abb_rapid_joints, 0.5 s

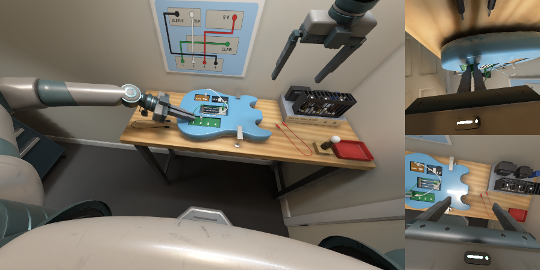R joints 122 47 -101 111 -76 89 -117, 577 -244 282, 21 0 -98, 0 -100 0, 128. L joints 89 58 -112 117 137 -20 114, 549 110 72, 16 -86 -49, 98 18 0, 8. Torso joints 670. Base. Camera 128 9 535, 57 7 -82, 12 -99 0
T_ROB_R: MoveAbsJ [122.0,46.9,-100.8,111.3,-76.0,88.7,-117.1], vmax, fine, tool0;
T_ROB_R: g_MoveTo 128.0;
T_ROB_L: MoveAbsJ [89.4,58.4,-111.9,116.7,136.9,-20.0,113.8], vmax, fine, tool0;
T_ROB_L: g_MoveTo 8.3;
Set_torso [670.5];
Set_base [0.0,0.0,0.0];

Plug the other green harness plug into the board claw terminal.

T_ROB_R: MoveAbsJ [122.1,47.0,-100.8,111.6,-76.0,88.7,-116.9], vmax, fine, tool0;
T_ROB_L: MoveAbsJ [89.2,58.5,-111.6,116.8,137.1,-20.0,113.6], vmax, fine, tool0;
T_ROB_L: g_MoveTo 18.3;
Set_base [0.1,0.1,0.0];
